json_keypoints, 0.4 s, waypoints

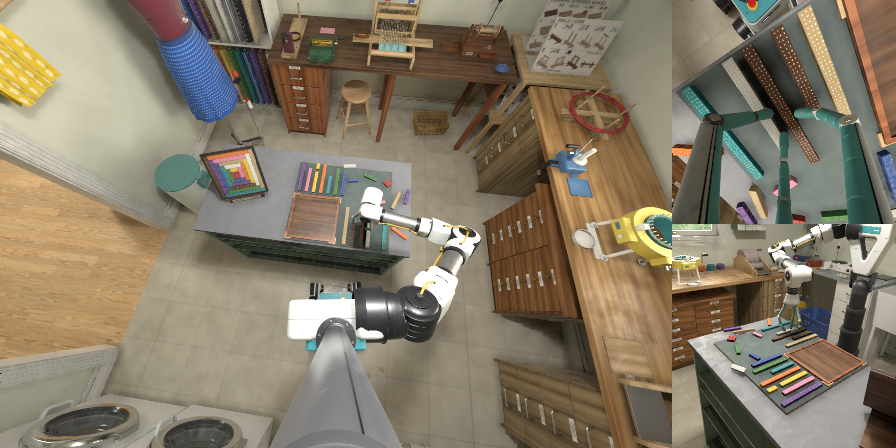R 461 -159 50, 0 0 -100, 92 39 0, 38, tips 0 -25 199, 22 13 200, -22 13 200. Base. Camera 33 -9 1165, 36 0 -93, -1 -100 0
{"arm": {"points": [460.7, -159.5, 169.6, 433.9, -170.2, 49.6, 487.3, -147.9, 49.6], "thumb": [0.0, -25.3, 199.2], "index": [21.6, 12.6, 199.6], "middle": [-22.1, 12.9, 199.7]}, "base": [0.0, 0.0, 0.000]}

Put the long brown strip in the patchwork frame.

{"arm": {"points": [460.6, -158.7, 144.9, 433.7, -170.4, 25.0, 487.2, -148.1, 24.8], "thumb": [0.0, -24.8, 199.2], "index": [21.7, 12.7, 199.5], "middle": [-21.6, 12.6, 199.6]}}
